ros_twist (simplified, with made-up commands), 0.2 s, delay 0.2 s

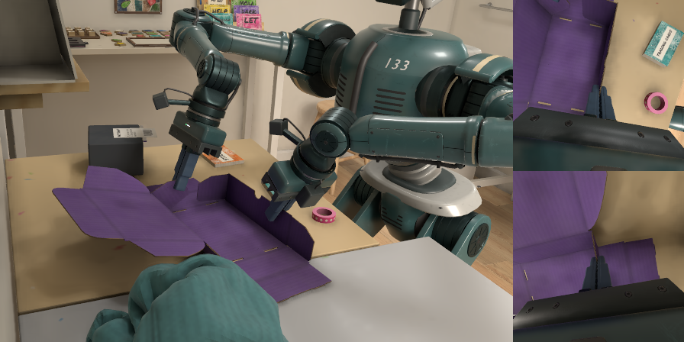R 510 -75 859, 36 -1 -93, -3 -100 0, 1. L 409 80 843, 6 -51 -86, -100 3 -8, 2. Base. Camera 963 718 1275, -57 -72 -39, -80 60 7

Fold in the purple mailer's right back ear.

right_twist: {linear: {x: -0.034, y: 0.000, z: -0.027}, angular: {x: 0.00, y: -0.62, z: 0.00}}
right_gripper: {position: 0.000}
left_twist: {linear: {x: 0.000, y: 0.000, z: 0.000}, angular: {x: 0.00, y: 0.00, z: 0.00}}
left_gripper: {position: 0.000}
cmd_vel: {linear: {x: 0.000, y: 0.000}, angular: {z: 0.00}}
